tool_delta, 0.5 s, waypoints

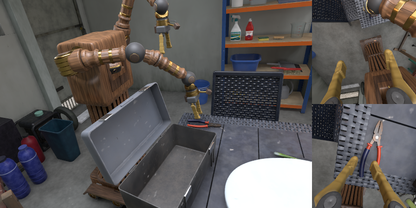R 153 603 966, 19 98 -8, -40 0 -91, 34. L 18 266 1117, 0 100 1, -38 0 -92, 100. Camera 658, -6 47 88, 99 13 0

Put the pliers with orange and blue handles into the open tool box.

R493500540500500500500 L500500500500500500500
